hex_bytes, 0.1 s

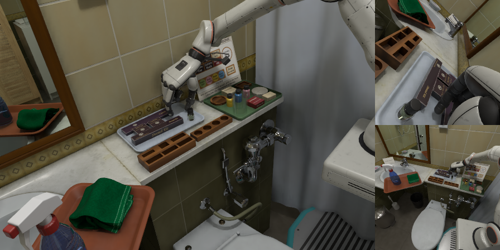R -94 548 941, -16 99 3, -82 -11 -55, 29, tips 21 32 176, 21 102 178, 9 62 106, -14 57 94, -30 55 84. Base. Camera 577, -6 55 83, 99 12 0

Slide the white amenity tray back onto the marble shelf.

7FC78C7FB800800800C49800800800800800800800800800800800800800800800800800800
